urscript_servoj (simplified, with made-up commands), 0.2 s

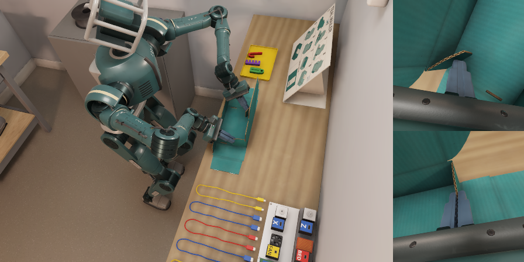R joints 101 22 -128 122 -160 78 123, 495 -77 44, 85 4 -52, 4 -100 -1, 2. L joints 87 44 -101 115 -130 60 5, 511 111 43, 56 -21 -80, -83 -24 -51, 0. Torso joints 358. Base. Camera 703 -816 1198, -26 52 -81, 94 33 -9
right: servoj([1.7566, 0.3868, -2.2422, 2.1315, -2.7990, 1.3614, 2.1534])
right: rq_move(251)
left: servoj([1.5240, 0.7617, -1.7601, 2.0115, -2.2724, 1.0405, 0.0847])
left: rq_move(255)
set_torso([0.358])
set_base([0.000, 0.000, 0.0000])

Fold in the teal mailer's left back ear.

right: servoj([1.7661, 0.3896, -2.2376, 2.1374, -2.7858, 1.3576, 2.1472])
right: rq_move(255)
left: servoj([1.5636, 0.6848, -1.7801, 1.9450, -2.2428, 1.0640, 0.0773])
set_torso([0.352])
set_base([0.000, 0.000, 0.0001])
